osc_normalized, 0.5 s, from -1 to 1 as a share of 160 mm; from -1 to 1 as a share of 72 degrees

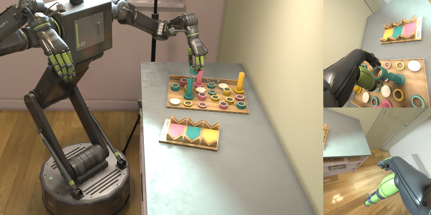R 375 -360 412, 0 0 -100, 100 0 0, 96, tips 15 -12 123, 21 106 124, 4 106 125, -13 107 122, -28 104 102. L 438 348 181, 1 0 -100, -94 35 0, 36, tips 15 -21 124, 24 -71 125, 6 -73 125, -10 -42 56, -22 -42 51. Base. Camera 1393 -1064 1081, -52 65 -56, 75 65 5

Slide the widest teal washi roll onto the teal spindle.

[0.000, 0.000, 0.000, 0.000, 0.000, 0.000, -1.00, 0.000, 0.000, 0.000, 0.000, 0.000, 0.000, 0.000, 0.000, 0.000, 0.000, 0.000, 0.000, 0.000, 0.000, 0.000, -0.061, -0.051, -0.131, 0.000, 0.000, 0.000, 0.57, 0.000, 0.000, 0.000, 0.000, 0.000, 0.000, 0.000, 0.000, 0.000, 0.000, 0.000, 0.000, 0.000, 0.000, 0.000, 0.000, 0.000, 0.000]
